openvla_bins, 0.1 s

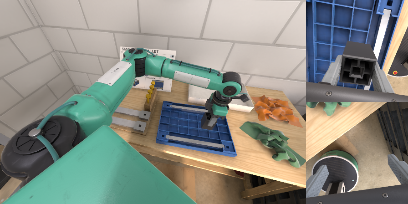R 603 212 325, 0 70 72, 78 45 -44, 110. L 275 82 584, -1 70 71, -21 70 -69, 49. Base. Head 39 46. Camera 1426, 0 -70 -72

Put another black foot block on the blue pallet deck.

128 128 128 128 128 128 255 142 139 124 128 127 126 91 128 128 128 128 128
